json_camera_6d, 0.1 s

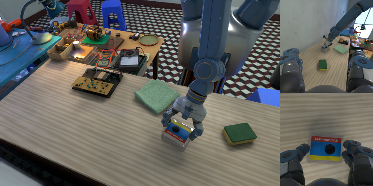R 141 120 581, -29 85 43, -82 -46 35, 75, tips 0 -49 116, 15 47 118, -15 49 118. L 549 -53 432, -99 15 5, -9 -81 58, 115, tips 0 72 116, 15 -71 117, -15 -71 117. Camera 598, -5 -66 -75
{"right": {"position": [0.141, 0.120, 0.581], "rotation": [-0.498, 0.248, -0.831, -0.816, -0.458, 0.353], "gripper": 0.075, "thumb": [0.000, -0.049, 0.116], "index": [0.015, 0.047, 0.118], "middle": [-0.015, 0.049, 0.118]}, "left": {"position": [0.549, -0.053, 0.432], "rotation": [-0.126, -0.564, -0.816, -0.093, -0.813, 0.575], "gripper": 0.115, "thumb": [0.000, 0.072, 0.116], "index": [0.015, -0.071, 0.117], "middle": [-0.015, -0.071, 0.117]}}

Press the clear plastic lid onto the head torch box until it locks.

{"right": {"position": [0.141, 0.120, 0.581], "rotation": [-0.497, 0.248, -0.831, -0.816, -0.458, 0.352], "gripper": 0.081, "thumb": [0.000, -0.054, 0.116], "index": [0.015, 0.050, 0.118], "middle": [-0.015, 0.050, 0.118]}, "left": {"position": [0.549, -0.053, 0.432], "rotation": [-0.126, -0.564, -0.816, -0.093, -0.812, 0.576], "gripper": 0.115, "thumb": [0.000, 0.072, 0.116], "index": [0.015, -0.071, 0.117], "middle": [-0.015, -0.071, 0.117]}}
